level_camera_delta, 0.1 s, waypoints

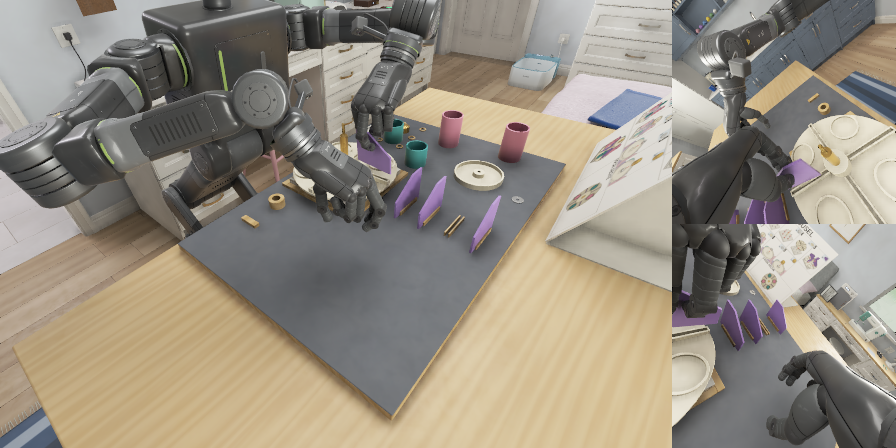R 0 372 442, 0 100 0, 96 0 -27, 50, tips 15 14 124, 24 79 125, 6 80 125, -10 40 66, -21 39 59. L 48 329 608, 1 100 -1, 63 0 78, 0, tips 15 -38 124, 24 -51 126, 7 -54 125, -10 -42 56, -22 -42 51. Base. Camera 1341, -3 66 75, 100 5 0

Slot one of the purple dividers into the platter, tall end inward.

R500500500501501500501t500499501i500500500m500500500r500500500l500500500 L495513504501502500500t503484494i497509496m499507497r499498499l501502502 B500500500
